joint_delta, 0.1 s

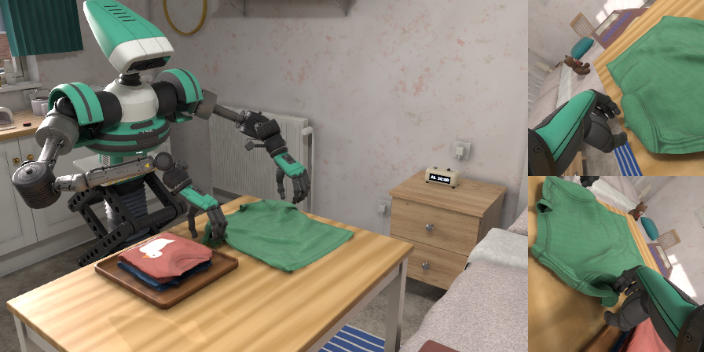R joints 63 49 -56 110 46 -67 18, 568 -145 30, 9 -14 -99, 84 54 0, 46, tips 15 16 124, 21 77 125, 4 78 125, -13 78 122, -28 80 109. L joints 64 45 -52 103 42 -75 42, 603 176 39, -1 -1 -100, -100 7 0, 36, tips 15 -21 124, 21 -72 125, 4 -73 125, -13 -73 121, -27 -75 110. Torso joints 170. Base. Camera 1448 -928 604, -61 72 -33, 76 65 -2

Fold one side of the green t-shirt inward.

R492499497497492510501499t500500500i500500500m500500500r500500500l500500500 L486495494489486520501499t500500500i500500500m500500500r500500500l500500500 B500500500
